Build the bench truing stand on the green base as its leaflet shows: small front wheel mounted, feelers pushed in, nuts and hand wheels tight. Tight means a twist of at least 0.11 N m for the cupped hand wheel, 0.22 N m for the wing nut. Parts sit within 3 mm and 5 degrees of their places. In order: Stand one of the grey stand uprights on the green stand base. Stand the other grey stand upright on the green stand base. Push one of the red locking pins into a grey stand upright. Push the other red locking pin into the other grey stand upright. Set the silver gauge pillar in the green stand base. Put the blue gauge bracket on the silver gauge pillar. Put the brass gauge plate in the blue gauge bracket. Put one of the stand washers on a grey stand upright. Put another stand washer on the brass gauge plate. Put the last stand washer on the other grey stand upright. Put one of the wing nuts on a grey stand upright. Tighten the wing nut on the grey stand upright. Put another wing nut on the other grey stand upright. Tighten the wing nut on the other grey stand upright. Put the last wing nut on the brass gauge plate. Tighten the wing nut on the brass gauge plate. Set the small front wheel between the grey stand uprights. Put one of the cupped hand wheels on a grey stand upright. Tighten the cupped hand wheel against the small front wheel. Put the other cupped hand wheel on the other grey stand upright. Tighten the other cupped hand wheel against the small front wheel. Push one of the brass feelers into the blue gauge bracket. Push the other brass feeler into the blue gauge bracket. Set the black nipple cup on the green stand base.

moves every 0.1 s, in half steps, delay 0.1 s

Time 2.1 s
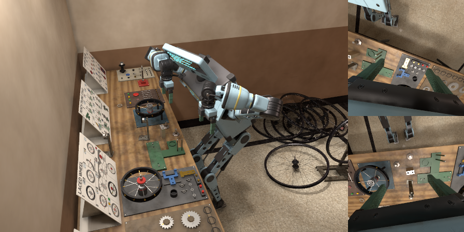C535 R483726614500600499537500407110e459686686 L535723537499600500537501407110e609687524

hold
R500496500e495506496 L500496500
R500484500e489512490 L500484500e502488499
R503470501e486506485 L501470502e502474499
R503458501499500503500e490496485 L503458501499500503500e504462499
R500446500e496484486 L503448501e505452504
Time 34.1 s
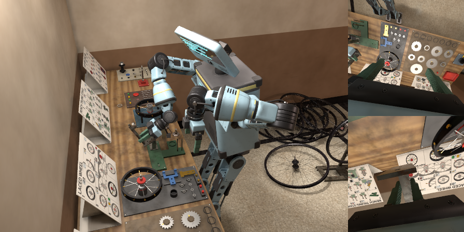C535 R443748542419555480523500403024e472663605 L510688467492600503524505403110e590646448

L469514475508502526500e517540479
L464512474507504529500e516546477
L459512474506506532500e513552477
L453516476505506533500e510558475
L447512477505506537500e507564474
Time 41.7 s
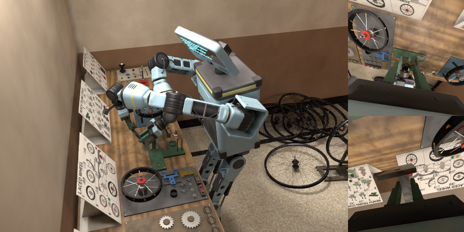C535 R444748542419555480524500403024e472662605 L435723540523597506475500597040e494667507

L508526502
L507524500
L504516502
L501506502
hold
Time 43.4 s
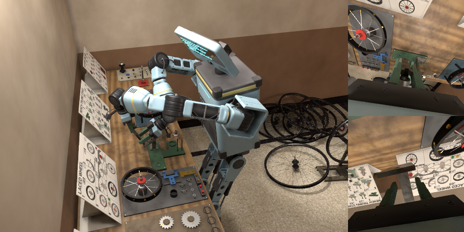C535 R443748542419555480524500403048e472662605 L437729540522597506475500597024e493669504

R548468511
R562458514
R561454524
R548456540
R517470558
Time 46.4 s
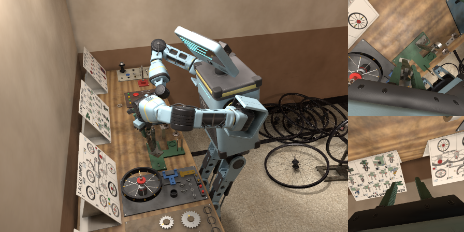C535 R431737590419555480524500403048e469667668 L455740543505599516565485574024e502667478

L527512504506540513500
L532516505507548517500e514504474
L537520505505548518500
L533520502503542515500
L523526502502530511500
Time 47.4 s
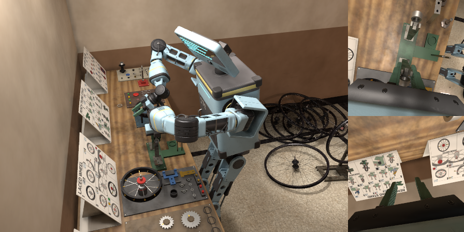C535 R431737590419555480524500403048e469667667 L467753545495597524597499523024e505674469

hold
hold
hold
L500496500
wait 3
L500496500
L500494500
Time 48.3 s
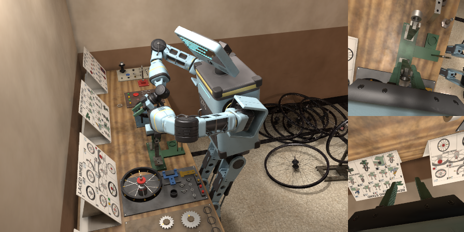C535 R431737590419555480524500403048e469667667 L467753545494597524597500524024e505674469

hold
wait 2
L502498499
L502504499
L502508499499498498500
L500508500
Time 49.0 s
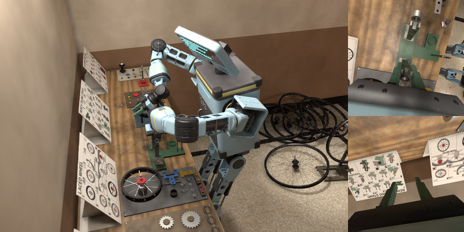C535 R431737590419555480524500403048e469667667 L467753545494597524597500524024e505674469

L500506500
L500506500
L502508499
L500508500
L500508500
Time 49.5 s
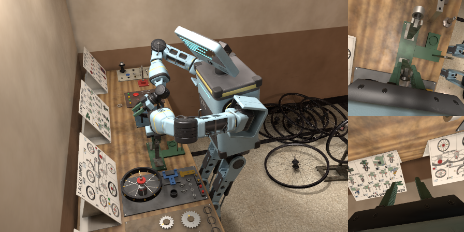C535 R431737590419555480524500403048e469667667 L467756545495597523597499525024e505676470

L500506500
L502506499
L502508499
L502506499
hold
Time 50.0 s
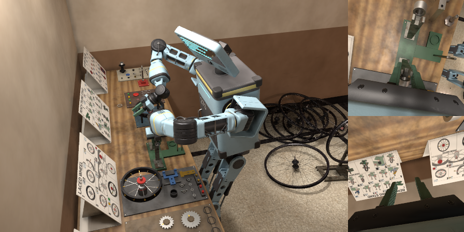C535 R431737590419555480524500403048e469667667 L467759545495597523597499525024e504677470

hold
L500496500500500500516
hold
hold
hold
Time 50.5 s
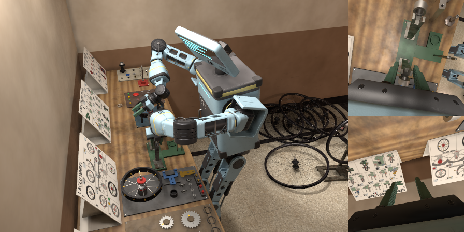C535 R431737590419555480524500403048e469667667 L467759545494597523597500525040e504677470

hold
L500484500
R502498499500500500475 L500462500
R510496489495502496500e497508499 L500446500
R521494477489502490500e495520503 L502442499
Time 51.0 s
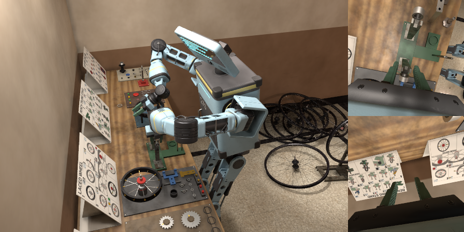C535 R432737590419555480524499403038e469667667 L467754545495597523597500525040e505675469

R536490460482504483500e492516496 L510444482
R551486443473506477500e491504482 L520450461
R564484427469506470500e489498472 L529464435
R572486417465506465500e486500464 L541478416
R574492416464508464500e483506456 L543490412
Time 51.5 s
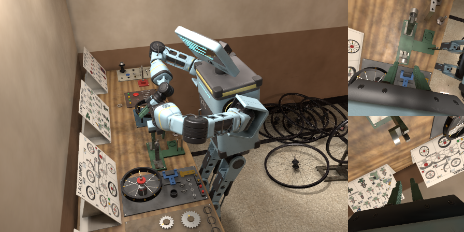C535 R443734578429564471518477404023e467670664 L471742537494597523597500524040e513669461

R576496415465510461500 L540492419
R575502417468510459500 L536496427e567504449
R575510417470510458500 L533498430
R575516417473512458500 L537500425
R577520416474512457500 L543504412497500499500
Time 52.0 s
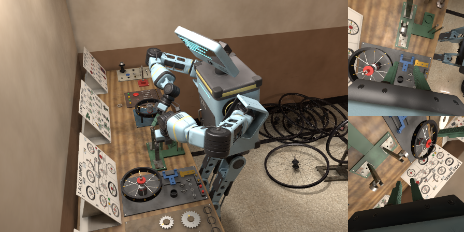C535 R466734553455576454491444417023e462674650 L483740514494597524597500524040e533671445

R575524417476512456500e487548437 L546506406
R574530420478514455500e493552438 L545510408
R574534423480514455500 L545514408
R572538424483512456500 L543514409
R570544425488512456500 L543520409
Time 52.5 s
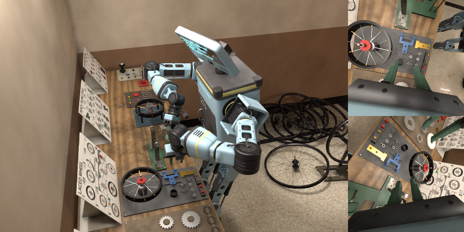C535 R487742531481580443456441432023e459688632 L496742489494597524597500524040e559680434

R570544425488512456500 L543522409
R570548428490512456500 L545526411
R568552429493512457500e523574447 L541526416
R566556433494510458500e528574448 L533522433
R564560437495510460500e534576454 L523516454
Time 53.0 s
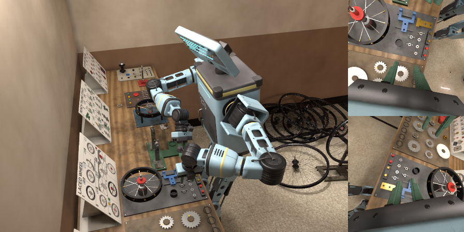C535 R506755511508577437427461443023e464709616 L508749466494597524597500524040e583693432

R560564439497510459500 L512508475
R560564439500508460500
R555562445500506464500
R548556452501506468500
R533540466500506478500
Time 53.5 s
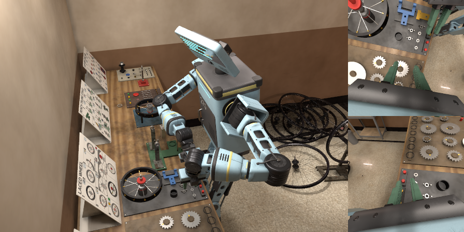C535 R522772495530570435414491450023e475729603 L510750461494597524597500524040e588695433

R520524480500504486500
R508512490
R504506495499500498500
hold
R500502500
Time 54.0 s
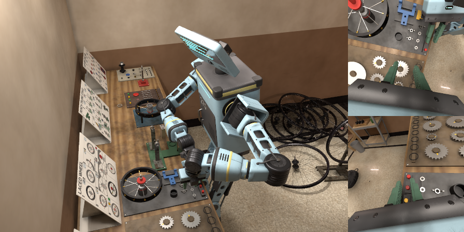C535 R527777491535567435412499452023e481735599 L510750462494597523597500524040e588695433

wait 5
L500502500
L500504500
hold
hold
hold
R501518502499500498500
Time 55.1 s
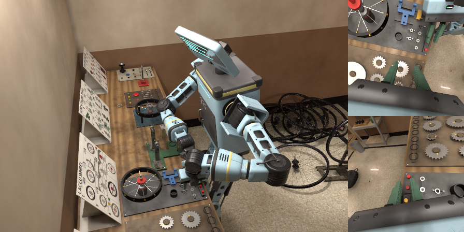C535 R527777491535567435412499452023e481735599 L510751462494597523597500524040e588695433

R502536503
R502542503
R501534502
R502520499
hold
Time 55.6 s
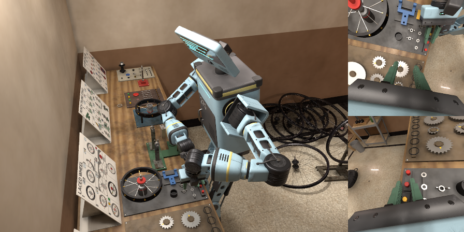C535 R527784491536566434412500452023e483739600 L510751462494597523597500524040e588695433

R500502500
R498500501500500500477
hold
R500500500
hold
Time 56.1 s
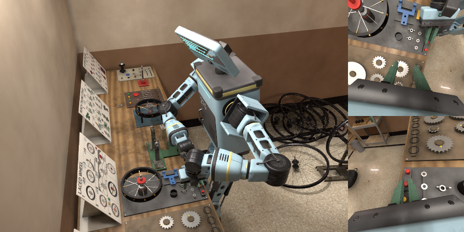C535 R527785491536566434412500452012e483739600 L510751462494597523597500524040e588695433

hold
hold
R500478500
R501454502
R498432504
R496420508500502500500e472462501
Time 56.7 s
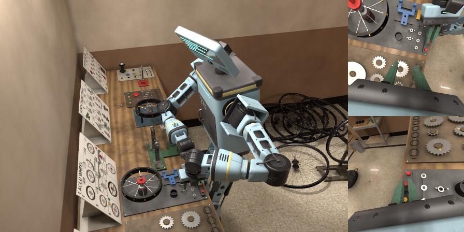C535 R527781491536566434412500452012e482738601 L510751461494597524597500524040e588695433

R493408512e470454505
R490402521500502500500e467454512
R481412541500502500500e463458531
R472430564500504500500
R463450579500506500500
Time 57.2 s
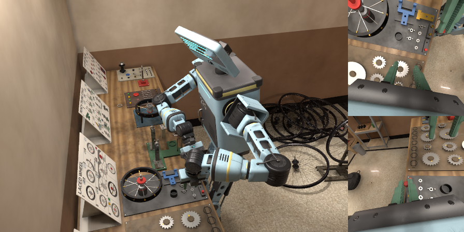C535 R524757497534566434411500454012e473726604 L510751461494597524597500524040e588695433

R459472591500508500500
R458486597502508499500
R457490598502506499500
R457494598502506499500e486486610
R457498598500506500500e494484614
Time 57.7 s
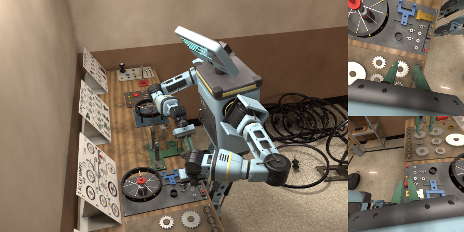C535 R513749521530567431408499460012e465723629 L510751462494597524597500524040e588696433

R457500598500506500500
R457502598502506499500
R457502598502506499500
R457502598500506500500
R458504600500506500500e542470618
